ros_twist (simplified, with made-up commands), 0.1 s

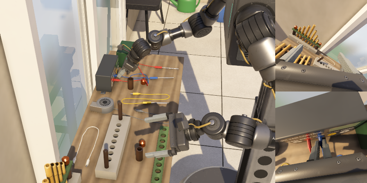R 605 -265 46, 55 -1 -84, -2 -100 0, 11. L 370 478 353, 94 1 -34, 14 -92 35, 110. Base. Camera 288 1345 1221, 11 -78 -62, -99 -14 0

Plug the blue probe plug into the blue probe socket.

right_twist: {linear: {x: 0.016, y: 0.004, z: 0.003}, angular: {x: 0.00, y: 0.00, z: 0.00}}
right_gripper: {position: 0.000}
left_twist: {linear: {x: 0.000, y: 0.000, z: 0.000}, angular: {x: 0.00, y: 0.00, z: 0.00}}
left_gripper: {position: 0.110}
cmd_vel: {linear: {x: 0.000, y: 0.000}, angular: {z: 0.00}}
